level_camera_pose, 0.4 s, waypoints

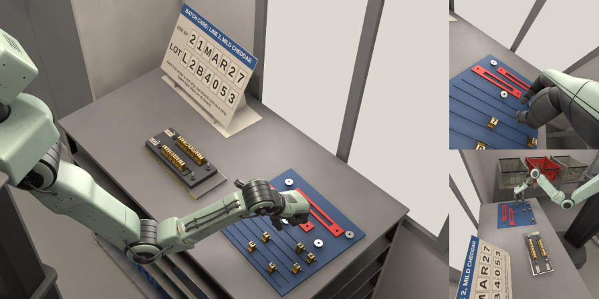R 171 1360 975, 0 100 0, 83 0 55, 9, tips 20 36 149, 21 76 150, 8 52 89, -13 49 79. Camera 2249, 0 73 68, 100 0 0
R543840494500600500583500555009t500500500i500500500m500500500r500500500

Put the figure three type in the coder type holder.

R553849485500600500584500555009t500500499i500500499
